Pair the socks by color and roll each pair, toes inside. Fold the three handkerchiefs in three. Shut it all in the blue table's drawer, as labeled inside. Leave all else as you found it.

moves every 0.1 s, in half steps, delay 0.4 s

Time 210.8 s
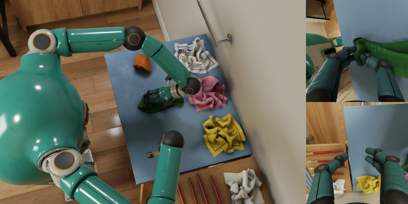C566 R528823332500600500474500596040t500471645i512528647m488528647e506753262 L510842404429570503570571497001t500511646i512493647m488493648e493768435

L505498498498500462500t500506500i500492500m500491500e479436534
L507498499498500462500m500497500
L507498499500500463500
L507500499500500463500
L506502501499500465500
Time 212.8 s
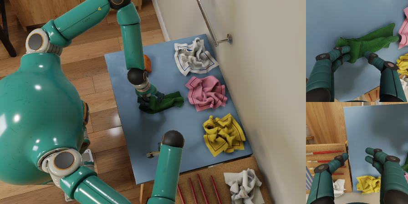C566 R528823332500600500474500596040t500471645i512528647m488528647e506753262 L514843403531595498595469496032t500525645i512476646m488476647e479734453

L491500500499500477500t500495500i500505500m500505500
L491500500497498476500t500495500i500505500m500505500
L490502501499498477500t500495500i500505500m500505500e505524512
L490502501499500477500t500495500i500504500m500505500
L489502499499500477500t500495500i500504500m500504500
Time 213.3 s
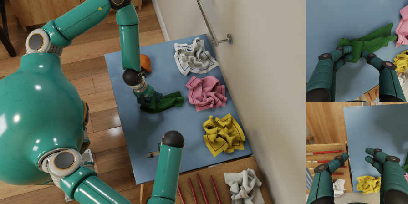C566 R528823332500600500474500596040t500471645i512528647m488528647e506753262 L513843404539592499592461495021t500520645i512481647m488482647e479736454

L491504500499500477500t500499500i500500501m500499500
L491506500500500479500t500496498i500503499m500503499
L493504501500500484500t500492497i500506498m500506498
L497502501499500497500t500490496i500508497m500508497
L500502500501500514500e497478496
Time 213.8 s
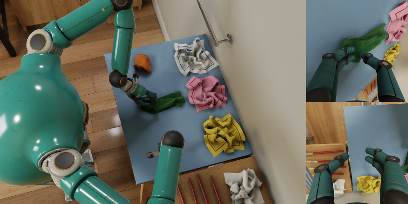C566 R528823332500600500474500596040t500471645i512528647m488528647e506753261 L511843404558581498581442496007t500513645i512488646m488489646e481743458

L504502500503500529500t500496498i500504499m500504499
L507502499501502535500t500497499e488442484
L506502501500500537500t500498500i500502500m500502500
L506498501502500538500i500501500
L507498499502500538500t500499500m500501500e496468477
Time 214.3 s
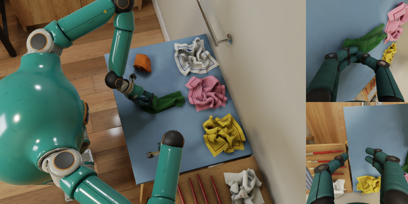C566 R528823332500600500474500596040t500471645i512528647m488528647e506752262 L510844404557582498582443496000t500505642i512495644m488496644e481744458

L507502499502500538500t500501501i500499501m500500501e502492488
L507502499502500538500t500502501m500499501
L504504500500500537500t500502501i500498501
L501502498499500522500m500499501
L497502501500500509500t500502501
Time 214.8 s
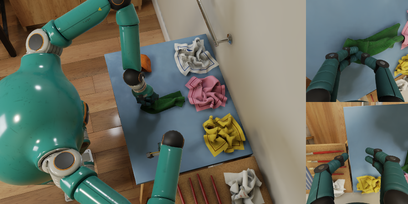C566 R528823332500600500474500596040t500471645i512528647m488528647e506753261 L511844404526597500597474496000t500505643i512495645m488496645e479735453

Lm500498501
hold
L500502500501500503500t500502501i500498501
L500502500501500514500
L499502502503500529500
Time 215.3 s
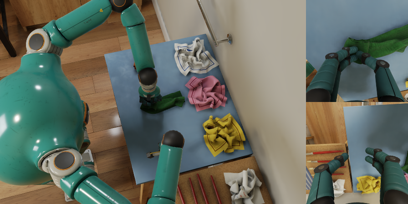C566 R528823332500600500474500596040t500471645i512528647m488528647e506753262 L512845404509600500600491496000t500507644i512494645m488495646e481737453

L502500501500500537500
L504500500500500537500
L504500500502500538500
L504500500502500538500
L504500500501500535500
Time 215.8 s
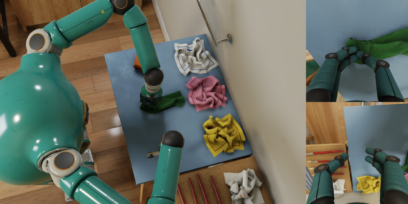C566 R528823332500600500474500596040t500471645i512528647m488528647e506753262 L511845404494600501600506496000t500508644i512493646m488495646e482740453

L503502499502500530500
L502502501501500519500
hold
L500500500
hold
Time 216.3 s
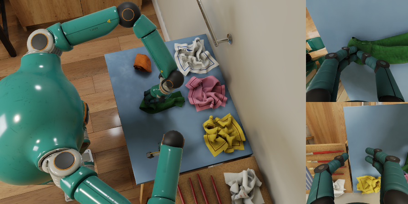C566 R528823332500600500474500596040t500471645i512528647m488528647e506753262 L512844404459591502591541496000t500508645i512492646m488494646e489755447

L500502500500500500500
hold
hold
L500500500500500504500t500506501i500495501m500494501
L497498501501500510500t500515501i500486501m500484501
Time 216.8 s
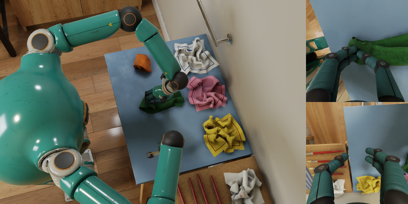C566 R528823332500600500474500596040t500471645i512528647m488528647e506753262 L512844404456590502590544496000t500508645i512492646m488494646e489756446

L496498500501502507500t500520501i500481500m500479500
L494498499500504500500t500519501i500484500m500483500
L493498501498504495500t500517501
L493500501499504490500t500515501
L495502502500506488500t500513501
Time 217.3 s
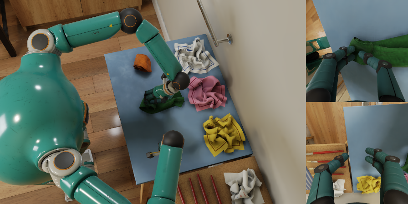C566 R528823332500600500474500596040t500471645i512528647m488528647e506753262 L512843404453588502588548496013t500515645i512484647m488484647e489757445

L494502503501508487500t500512501
L492502502499508486500e492472507
L492502502499506486500
L492504502497506485500t500507502
L489504503496508482500t500504502
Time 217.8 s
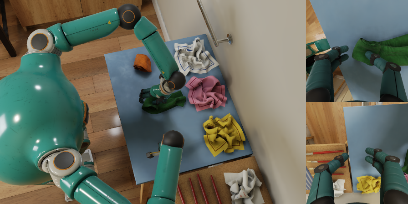C566 R528823332500600500474500596040t500471645i512528647m488528647e506753262 L510843404460592504591540491042t500531644i512471647m488471647e488752448

L490506506497508476500
L489508503497506471500t500501501
L490508501494504469500t500500501
L492508502492504468500t500499501
L494510503494506469500t500498500
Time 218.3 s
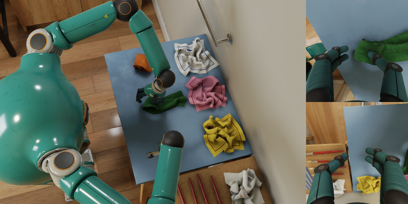C566 R528823332500600500474500596040t500471645i512528647m488528647e506753262 L508843405477597504596523484047t500536646i512471647m488471647e484745452

L496510503494506469500t500497500
L496508500493502471500t500497500
L496506500494500474500t500497500e492496511
L498504499497500485500t500497499
Lt500497499
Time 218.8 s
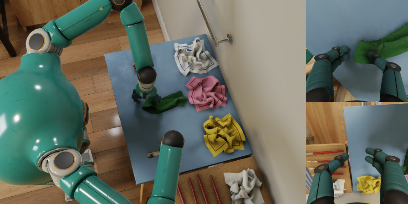C566 R528823332500600500474500596040t500471645i512528647m488528647e506753262 L506845405507600499597493478045t500534646i512471647m488471647e479737455

hold
Lt500498499
hold
hold
hold
hold
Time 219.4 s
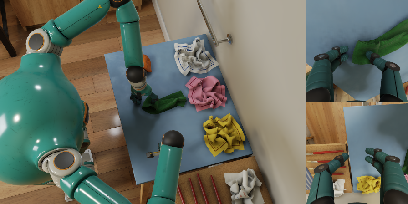C566 R528823332500600500474500596040t500471645i512528647m488528647e506753262 L506846405519598496596481479041t500530646i512471647m488471647e478736457

L503500499499500497500t500496501i500506500m500505500
L503500499498500495500
L503502499498500492500t500496501i500506500m500506500
L505502498498500492500t500494500i500506500m500506500
L507502499498500492500t500494500i500506500m500506500
L504502500499500490500t500494500i500506500m500506500
L503502499498500487500t500494500i500506500m500506500
L504502500498500487500t500494500i500506500m500506500
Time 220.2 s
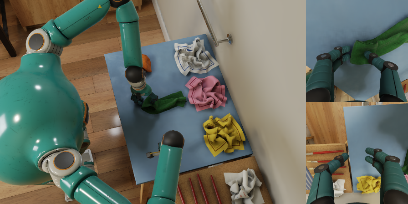C566 R528823332500600500474500596040t500471645i512528647m488528647e506753262 L507846405523597495595476479031t500525646i512477647m488477647e478737458

L505500498t500493499i500506499m500506499
L505500498t500493499i500507499m500506499
L505498498t500493500i500506500m500506500
L505498498499500502500t500494500i500505500e500490491
L507498499501500503500t500494500i500506500m500505500e501488489
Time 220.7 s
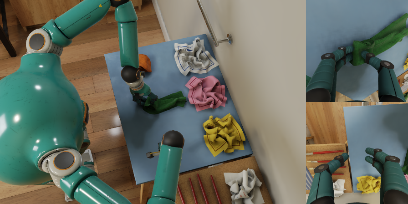C566 R528823332500600500474500596040t500471645i512528647m488528647e506753262 L508847405533594493592467479014t500517646i512486647m488485647e478740461

L505500498501500503500t500492499i500507499m500507499
L504500500t500497499i500507499m500507499
Li500508499m500508499
Lt500492497i500505498m500506498
Lt500486495i500507496m500508496
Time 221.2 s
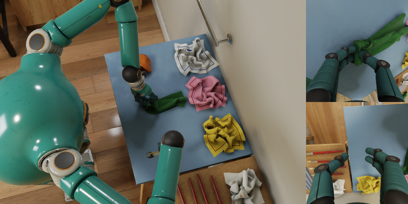C566 R528823332500600500474500596040t500471645i512528647m488528647e506753261 L510846404532595493592468480003t500511647i512492648m488489648e478738459

Lt500482492i500510494m500511494
hold
Lt500484493
hold
hold
hold
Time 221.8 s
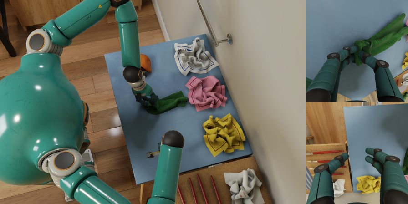C566 R528823332500600500474500596040t500471645i512528647m488528647e506753261 L510846404531595493592468480000t500510647i512494647m488491648e478738459

L500496500502500505500
L500490500501498510500
L500484500503494515500
L500480500503492520500
L500478500504492523500
L501478498503490524500
L498480499504490525500
L496484498504490525500
